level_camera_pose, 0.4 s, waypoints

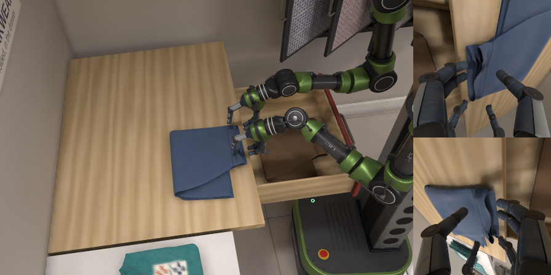R 56 1230 1019, -46 87 -18, 88 47 0, 50, tips 0 -34 146, 12 33 146, -12 33 146. L 66 1230 901, -49 87 6, -87 -48 -11, 51, tips 0 34 145, 12 -34 147, -12 -33 146. Base. Camera 1453, -4 79 61, 100 5 0
R514808505454587482588547500050t500500500i500500500m500500500 L516808475451587506413452489051t500500500i500500500m500500500 B500500500

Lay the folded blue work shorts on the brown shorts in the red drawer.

R514807505454587482588547500051 L517807475452588506412453489051i500500499
